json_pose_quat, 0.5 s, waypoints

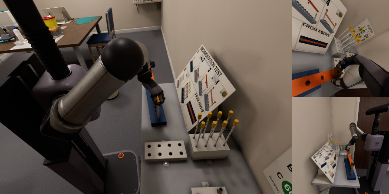R 383 5 971, 0 0 -100, 54 -84 0, 26, tips 10 20 104, 21 60 105, 5 58 105, -8 35 49. Base. Camera 310 -466 1437, 4 74 -67, 99 -14 -9
{"arm": {"position": [0.383, 0.005, 0.971], "rotation": [0.001, 0.959, 0.283, -0.002], "gripper": 0.026, "thumb": [0.010, 0.020, 0.104], "index": [0.021, 0.060, 0.105], "middle": [0.005, 0.058, 0.105], "ring": [-0.008, 0.035, 0.049]}, "base": [0.000, 0.000, 0.000]}

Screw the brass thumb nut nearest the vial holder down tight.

{"arm": {"rotation": [0.000, 0.722, 0.692, -0.003], "gripper": 0.029, "thumb": [0.011, 0.020, 0.104], "index": [0.021, 0.061, 0.105], "middle": [0.005, 0.060, 0.105], "ring": [-0.008, 0.034, 0.049]}}
